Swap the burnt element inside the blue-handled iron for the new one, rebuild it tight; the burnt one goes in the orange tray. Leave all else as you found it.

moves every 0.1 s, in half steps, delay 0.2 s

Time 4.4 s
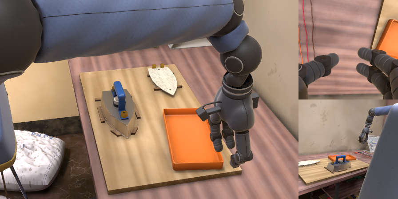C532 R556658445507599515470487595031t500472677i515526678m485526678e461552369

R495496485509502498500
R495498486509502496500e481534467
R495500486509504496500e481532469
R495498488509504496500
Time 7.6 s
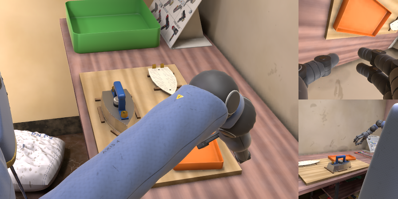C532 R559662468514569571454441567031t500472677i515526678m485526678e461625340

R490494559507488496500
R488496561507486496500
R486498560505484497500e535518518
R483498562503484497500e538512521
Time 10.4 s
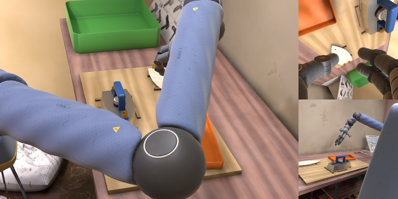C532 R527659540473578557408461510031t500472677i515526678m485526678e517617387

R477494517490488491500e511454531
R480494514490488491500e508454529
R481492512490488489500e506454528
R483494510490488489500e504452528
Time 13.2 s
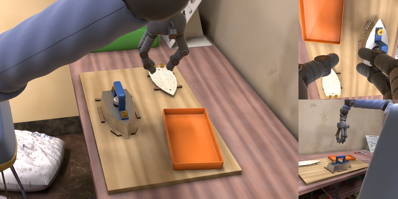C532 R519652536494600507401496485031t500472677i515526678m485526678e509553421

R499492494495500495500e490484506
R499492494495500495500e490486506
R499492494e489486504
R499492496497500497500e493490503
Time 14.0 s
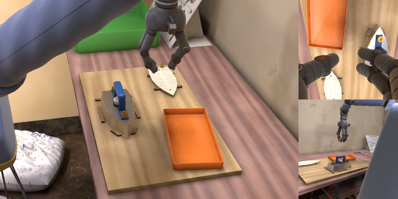C532 R520649533499600502401499485031t500472677i515526678m485526678e504546424

R499494498499500498500
hold
hold
hold
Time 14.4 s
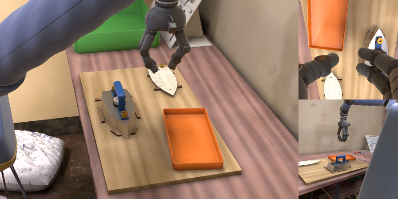C532 R520649532500600500401500485031t500472677i515526678m485526678e503544424

hold
B494501500
B480503500
B465505500
B455506501
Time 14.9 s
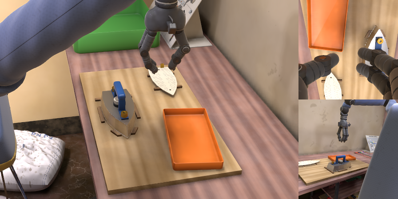C532 R519650532500600500401500485031t500472677i515526678m485526678e502544424

B452507501
B457506500
B470504499
B486502500
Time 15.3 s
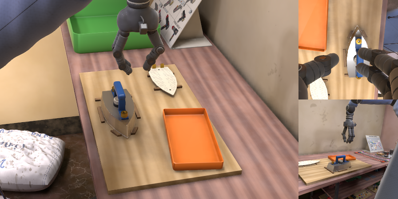C532 R499648527500600500401500485031t500472677i515526678m485526678e486544420

hold
hold
hold
hold
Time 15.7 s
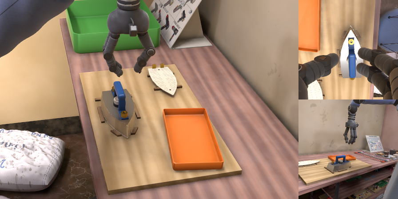C532 R496649526500600500401500485031t500472677i515526678m485526678e479545418

hold
hold
hold
R498514501
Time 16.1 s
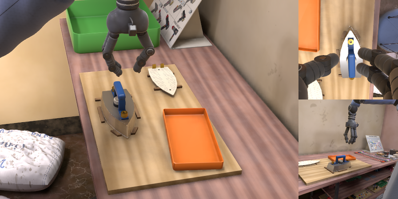C532 R495649526500600500401500485031t500472677i515526678m485526678e478544418

R495532503500498500500
R493556504500494500500
R492576506500492500500e533534510
R492592506500490500500e536540513
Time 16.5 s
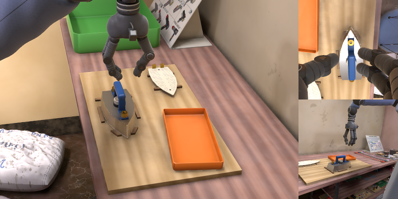C532 R495654526500600500401500484031t500472677i515526678m485526678e480546418

R492596506500490500500e539544516
R493592504500492500500e540548514
R493582503e536544513
R496564501500498498500e527538506
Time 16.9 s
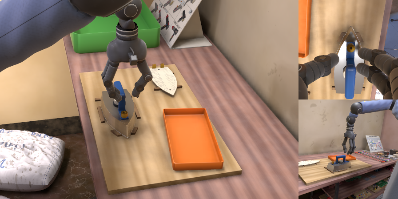C532 R494676528499600499403499476031t500472677i515526678m485526678e489555424

R496540501e518528502
R496518501e509516496
hold
hold
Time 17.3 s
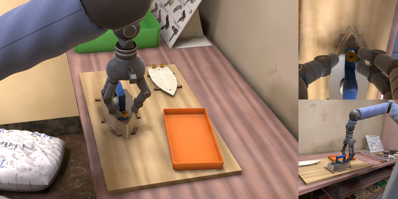C532 R493686527500600500403500475031t500472677i515526678m485526678e493560426

hold
R498500500
R499504498
R499506496
R499508496
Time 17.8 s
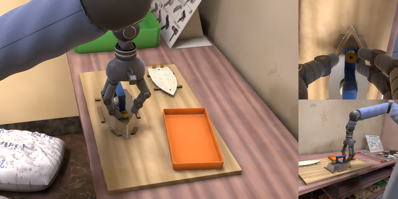C532 R493686527500600500403500475031t500472677i515526678m485526678e493560425

R499508496
R499508498
R498498501
R498496501m500501501
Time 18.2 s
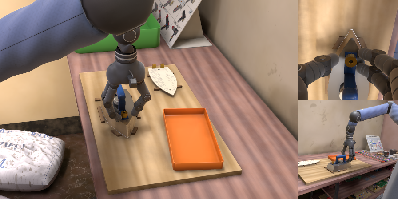C532 R494688526500600500403500475031t500472677i515526678m485526678e494562425

hold
hold
hold
hold
R496494499t500505500i500495500m500495500
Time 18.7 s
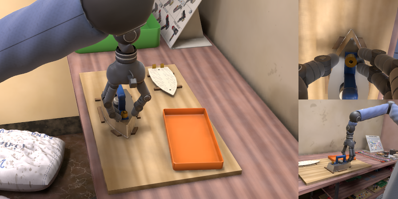C532 R494688526500600500403500475031t500472677i515526678m485526678e494562425

R494488499500498500500t500512500i500488500m500488500
R496490501502496500500t500512500i500488500m500488500
R498494501t500504499i500497499m500497499
R498498501500498500500t500512495i500490496m500490496
R498496501498496500500t500520490i500485493m500485493
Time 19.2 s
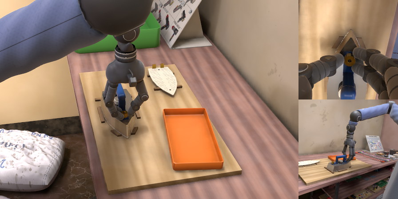C532 R493687526500600501404500474012t500482677i515516678m485516678e493562424

R498496501t500524488i500480492m500481492
R498496501500494500500t500526486i500478490m500479490
R496496501500478498500m500478491
R496496501500462498500i500477490
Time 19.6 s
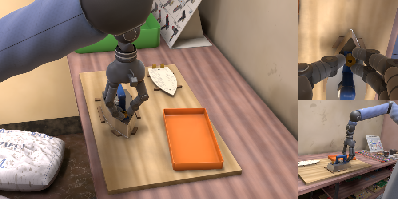C532 R493687526499600500404499471009t500484675i515516678m485516677e494562424

R496496501500454498500t500526487i500476489m500481492e496496499
R498496501500452498500m500485493
R498498501500450498500t500524488m500487494
R498498500500452498500t500523489m500491496
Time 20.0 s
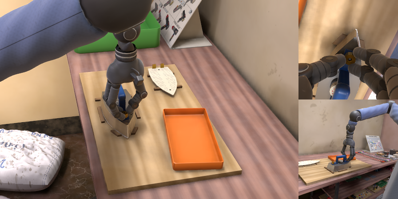C532 R493686527499600500415499448007t500485675i515518679m485510676e493561424

R499500496500470498500t500519490i500471486m500502501e497498495
R497500495500488498500t500515493i500473488m500499500
Rt500513494i500478490
R497502497t500512495i500480491m500499500
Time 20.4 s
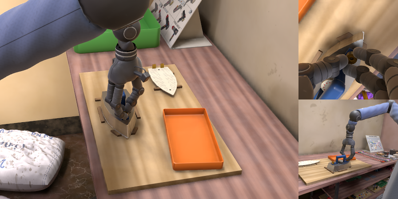C532 R493686527499600500431500428000t500489674i515517678m485501672e493560425

R498498501t500511495m500501500
hold
Rt500513495i500479491m500499500
Rm500498500
R498498501
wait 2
